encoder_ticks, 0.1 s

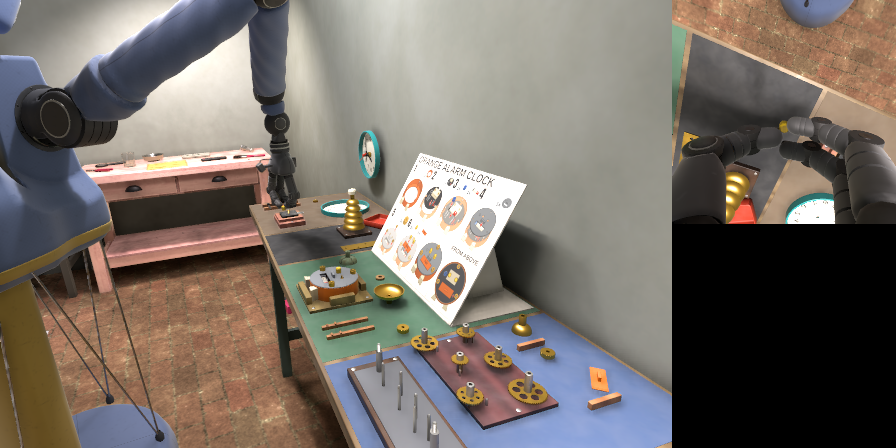R joints -2 119 -17 131 -57 9 78, 452 -582 908, 1 0 -100, 61 79 0, 0, tips 0 -14 159, 15 13 161, -15 6 158. Torso joints 629. Base. Camera -761 -1134 1281, 90 29 -32, 29 -96 -6
2022,3398,1850,3537,1405,2148,2931,0,0,-14,159,15,13,161,-15,6,158,629,0,0,2048

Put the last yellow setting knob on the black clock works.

2091,3439,1727,3543,1459,2154,3024,0,0,-9,156,15,4,157,-15,5,158,629,0,0,2048
